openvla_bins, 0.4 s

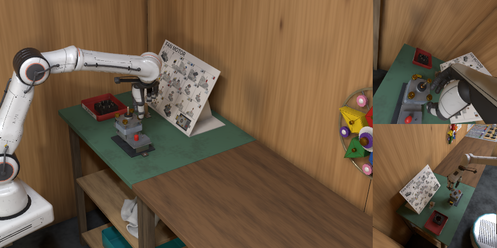R -183 -51 2253, -2 85 52, -18 -52 84, 36, tips 21 38 177, 34 95 178, 9 95 178, -14 57 94, -30 55 85. Camera 1217, 2 -87 -49

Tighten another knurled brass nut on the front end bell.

127 139 134 128 127 128 68 128 128 128 128 128 128 128 128 128 128 128 128 128 128 128
